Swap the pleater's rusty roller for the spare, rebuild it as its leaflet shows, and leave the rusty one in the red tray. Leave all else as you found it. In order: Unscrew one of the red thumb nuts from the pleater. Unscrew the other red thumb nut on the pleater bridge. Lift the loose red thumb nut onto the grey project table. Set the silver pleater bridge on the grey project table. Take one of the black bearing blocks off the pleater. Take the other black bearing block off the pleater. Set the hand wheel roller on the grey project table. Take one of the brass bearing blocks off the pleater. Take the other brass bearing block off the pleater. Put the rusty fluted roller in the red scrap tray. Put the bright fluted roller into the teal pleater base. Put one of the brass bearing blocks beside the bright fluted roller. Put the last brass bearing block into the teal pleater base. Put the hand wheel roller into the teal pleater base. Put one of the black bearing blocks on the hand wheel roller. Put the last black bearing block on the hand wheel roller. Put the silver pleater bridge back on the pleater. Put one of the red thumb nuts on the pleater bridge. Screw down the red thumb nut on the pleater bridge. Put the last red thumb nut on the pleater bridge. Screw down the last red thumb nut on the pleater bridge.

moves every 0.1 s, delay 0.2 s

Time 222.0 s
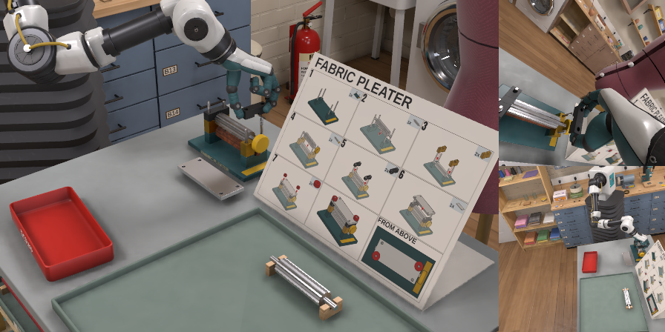C531 R508662566511598485591497542045t515516625i524582626m506570624r490543556l478542551e406636571

R520498518500536500500t501508499i500492499
R521499519499538500500t501511499i500491500m500499500l501500500
R520499519499536500500t501512499m500498500
R518499517499533500500r500500499
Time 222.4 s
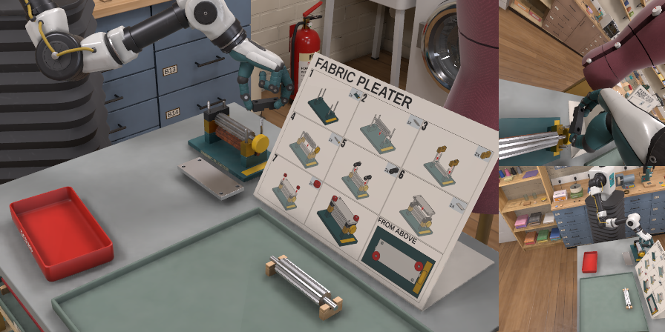C531 R515661573503598482600497498046t515515624i524582625m506570624r490543557l478542552e418643594

R515500515499529500500t501509499l500500499
R512503512499524500500t501506499i498492499m500501500
R509507510499519500500t502504499m500502500l500500501
R507515508500515500500t502503499i499493499m500503500r500500502l501499502
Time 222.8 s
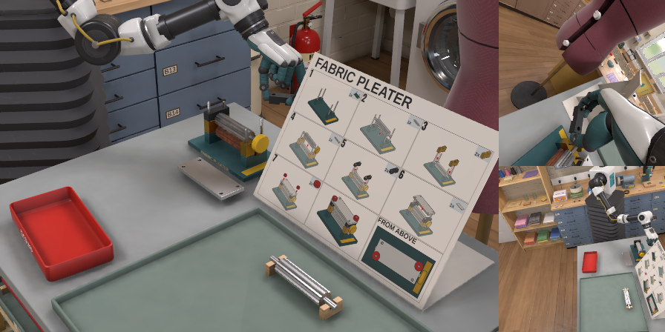C531 R522662579495598483590497457044t515517624i525583626m506569624r490542556l478542551e427641608

R506527506500512500500t501506500r500499503
R504538504500508500500t501510499i500493500m500499500
R501544503t501516498i499490499m500496499r499500500
R499542502t501518497i499489499m500495499r500501498l500501499
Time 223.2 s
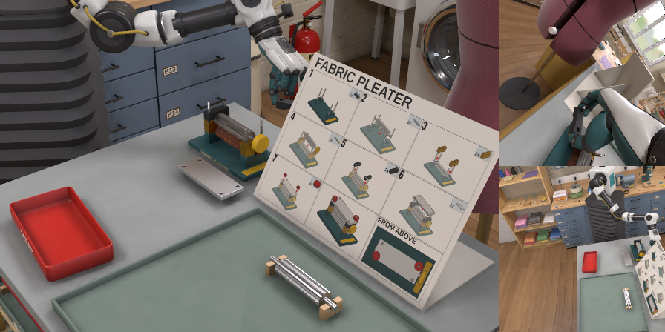C531 R526669582491598484578497437047t516514624i524581625m506571624r490542558l479541553e433637615

R498536501t501515498m500497499
R498527501t502511499i499490499m500500501r500501498l500501499
R499517501t502507500i499491500m500503501l500500499
R499509501t502505500i499492500
